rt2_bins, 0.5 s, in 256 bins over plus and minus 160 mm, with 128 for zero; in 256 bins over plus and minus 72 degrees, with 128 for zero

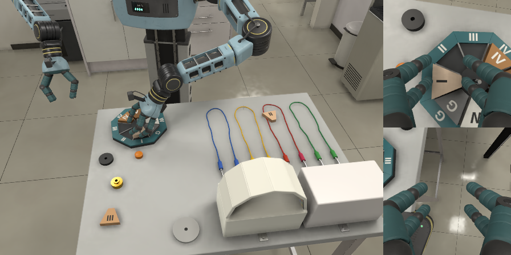R 441 -268 110, 52 21 -83, 36 -93 0, 52, tips 19 -34 131, 19 34 131, -19 34 131, -19 -34 131. L 505 5 53, 23 -54 -81, -92 -39 0, 41, tips 19 29 131, 19 -29 131, -19 -29 131, -19 29 131. Base. Camera 1199 296 786, -69 -10 -71, -13 99 -1

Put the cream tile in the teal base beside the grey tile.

0 128 128 128 128 128 128 137 128 128 128 128 128 128 128 128 128 128 128 128 128 128 121 128 128 128 160 128 128 128 128 128 128 128 128 128 128 128 128 128 128 128
